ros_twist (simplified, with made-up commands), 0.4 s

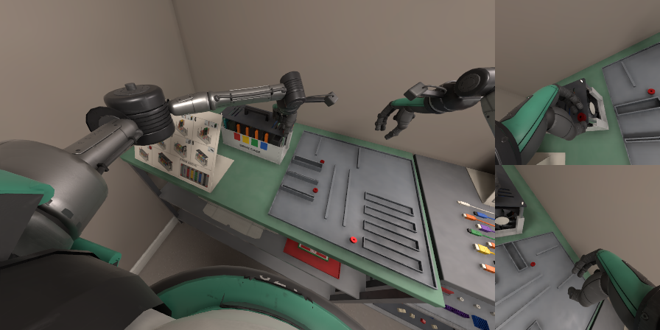R 609 -274 236, 0 -1 -100, 96 27 -1, 28, tips 15 25 124, 24 68 125, 7 68 125, -10 40 66, -21 39 60. L 596 30 185, -1 -1 -100, -99 -15 1, 24, tips 15 -27 125, 24 -67 125, 6 -66 125, -10 -41 62, -22 -40 57. Base. Head 17 49. Camera 86 23 570, 61 19 -77, 28 -96 -1

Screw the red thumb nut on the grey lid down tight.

right_twist: {linear: {x: 0.000, y: 0.000, z: 0.000}, angular: {x: 0.00, y: 0.00, z: 0.00}}
right_gripper: {position: 0.028}
right_thumb: {thumb_x: 0.000, thumb_y: 0.000, thumb_z: 0.000}
right_index: {index_x: 0.000, index_y: 0.000, index_z: 0.000}
right_middle: {middle_x: 0.000, middle_y: 0.000, middle_z: 0.000}
right_ring: {ring_x: 0.000, ring_y: 0.000, ring_z: 0.000}
right_little: {little_x: 0.000, little_y: 0.000, little_z: 0.000}
left_twist: {linear: {x: 0.002, y: 0.004, z: -0.004}, angular: {x: 0.02, y: -0.01, z: 1.98}}
left_gripper: {position: 0.018}
left_thumb: {thumb_x: -0.001, thumb_y: -0.005, thumb_z: -0.002}
left_index: {index_x: 0.000, index_y: 0.010, index_z: 0.000}
left_middle: {middle_x: 0.000, middle_y: 0.010, middle_z: 0.000}
left_ring: {ring_x: 0.000, ring_y: 0.001, ring_z: 0.010}
left_little: {little_x: 0.000, little_y: 0.001, little_z: 0.005}
cmd_vel: {linear: {x: 0.000, y: 0.000}, angular: {z: 0.000}}
head: {pan: 0.00, tilt: 0.00}
